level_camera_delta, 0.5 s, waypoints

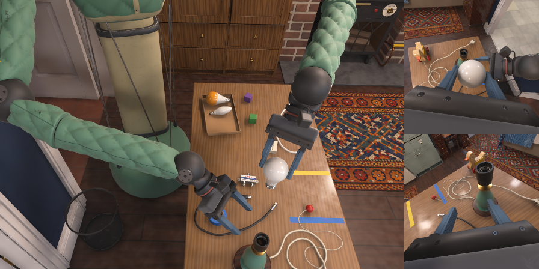R 118 780 365, 70 60 -39, -48 0 -87, 70. L 187 608 416, -33 74 -58, -87 0 49, 58. Base. Camera 930, 1 76 65, 100 -1 0

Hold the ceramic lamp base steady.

R539532427495509492495 L476523389501500500495 B500500501
